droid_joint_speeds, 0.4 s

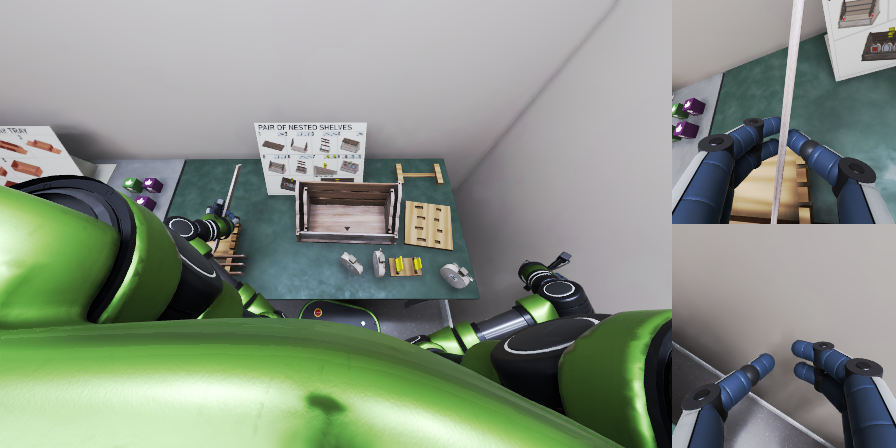R joints 55 -11 126 30 -81 58, 369 -573 190, 34 -72 -61, -66 -64 39, 16, tips 0 -17 145, 12 16 146, -12 16 146. L joints 60 -19 136 41 -107 28, 355 453 199, 66 40 -64, 11 -89 -45, 1, tips 0 9 145, 12 -9 147, -12 -9 146. Torso joints 678. Base. Camera 91 13 861, 41 9 -91, 21 -98 0

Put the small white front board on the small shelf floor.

[0.00, 0.00, 0.00, 0.00, 0.00, 0.00, 0.87, 0.000, 0.000, 0.000, 0.000, 0.000, 0.000, 0.000, 0.000, 0.000, -0.20, 0.02, -0.08, -0.17, 0.01, -1.17, 1.00, 0.000, 0.000, 0.000, 0.000, 0.000, 0.000, 0.000, 0.000, 0.000, 0.000, 0.000, 0.000, 0.000]
